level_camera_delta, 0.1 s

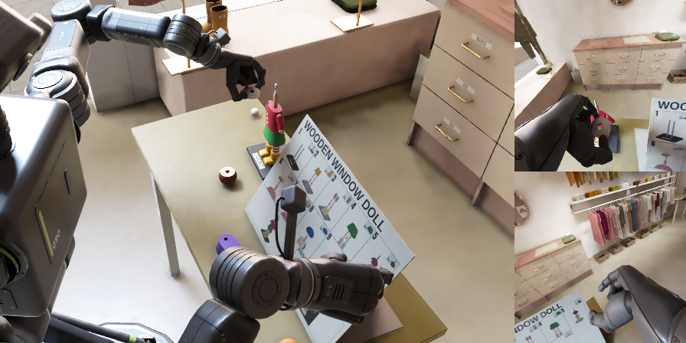R 154 606 433, 30 65 70, 92 0 -39, 24, tips 15 20 124, 15 74 125, 6 43 74, -10 40 66, -21 39 60. L -3 717 1000, 37 87 -32, -65 0 -76, 20, tips 17 -22 106, 17 -70 108, 6 -44 68, -10 -42 60, -22 -40 54. Base. Camera 982, 1 70 72, 100 -1 0

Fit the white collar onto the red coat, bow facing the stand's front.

R500500500500500500501t500500500i500500500m500500500l500500500 L511492510500479500497t500499500i500505499m500500500r500500499l500500500 B500500500
